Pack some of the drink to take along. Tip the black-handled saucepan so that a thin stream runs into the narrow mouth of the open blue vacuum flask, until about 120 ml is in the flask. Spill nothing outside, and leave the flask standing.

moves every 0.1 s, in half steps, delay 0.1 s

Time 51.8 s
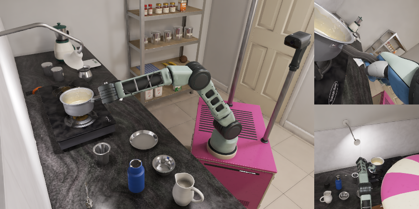C535 R442667498498594534483466593000t535568564i515521561m504533553r491531550l482530547e550623491

R504512501
R504510501
R502506501
R502502501
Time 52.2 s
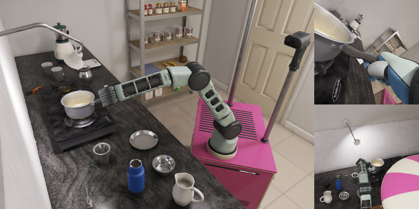C535 R442671498498595532484468593000t535568564i515521561m504533553r491531550l482530547e549623491

hold
hold
hold
hold
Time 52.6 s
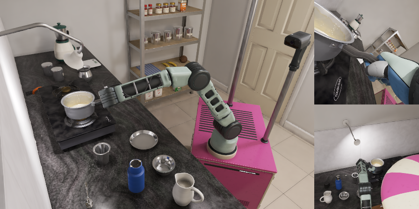C535 R442672498498595532484468593000t535568564i515521560m504533553r491531550l482530547e549623491

R504498501500500500500t500501499i500499499m501500500r501500500l500501499
Rt500500499i500499500m500500499r500500499l500500499
Rt500499501i500501501m500501501r500501500l499500500
R501496503t500498502i500502502r499502500l499501500
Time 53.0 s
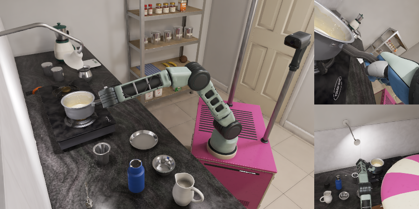C535 R442673498499595533483468593000t535568564i515521561m504533554r491531550l481530548e549623491

Rt501498502m500503501l499501500
Rt503486517i501508519m500503517r500502515l499500513
Rt496456535i503533538m500524542r500523543l498512538
Rt485430536i504558540m500547547r499555547l496548540
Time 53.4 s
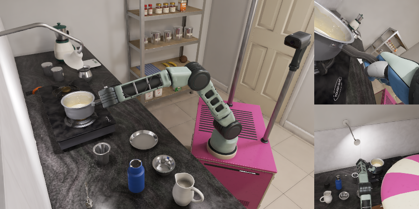C535 R442672498498595532484468593000t537564568i515523566m504534558r490532554l480530551e549623491

Rt480437524i501555525m500547534r499554535l496555525
Rt485459506i499536506m499531512r500533512l495543502
Rt488483498i499515498m499516501r500513501l501517494
Rt493494498i500506498m499509499r500506500l501508496
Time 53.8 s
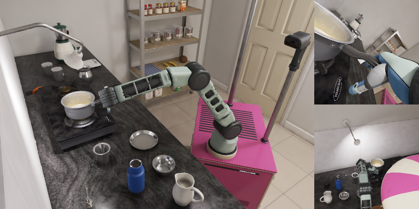C535 R442672498498595532484468593072t521496605i518582606m504580606r490583603l476579590e549623491

Rt494497499i500504499l501506497
R502496501i500503499r500504499l500506497
R507488498m500502500
R513478494
